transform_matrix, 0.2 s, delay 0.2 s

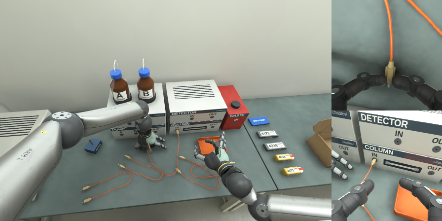R 471 -209 165, 89 21 -41, 29 -95 14, 36, tips 0 -28 145, 23 103 129, 0 26 147, -23 103 129. L 558 48 14, 0 0 -100, -15 99 0, 5, tips 0 16 128, 23 -93 137, 0 -7 130, -23 -95 136. Base. Camera 133 -9 798, 66 -6 -75, -10 -100 0
right matrix: 0.360 0.292 0.886 0.471 0.241 -0.947 0.214 -0.209 0.901 0.137 -0.411 0.165; gripper: 0.036; thumb: 0.000 -0.028 0.145; index: 0.023 0.103 0.129; middle: 0.000 0.026 0.147; ring: -0.023 0.103 0.129
left matrix: -0.988 -0.154 0.001 0.558 -0.154 0.988 0.001 0.048 -0.001 0.000 -1.000 0.014; gripper: 0.005; thumb: 0.000 0.016 0.128; index: 0.023 -0.093 0.137; middle: 0.000 -0.007 0.130; ring: -0.023 -0.095 0.136
base: 0.000 0.000 0.000

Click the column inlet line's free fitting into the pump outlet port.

right matrix: 0.359 0.292 0.887 0.471 0.242 -0.947 0.214 -0.209 0.901 0.137 -0.411 0.165; middle: 0.000 0.027 0.146
left matrix: -0.988 -0.154 0.000 0.558 -0.154 0.988 0.004 0.048 0.000 0.004 -1.000 0.031; gripper: 0.000; thumb: 0.000 0.010 0.127; index: 0.023 -0.082 0.143; middle: 0.000 0.002 0.126; ring: -0.023 -0.086 0.141
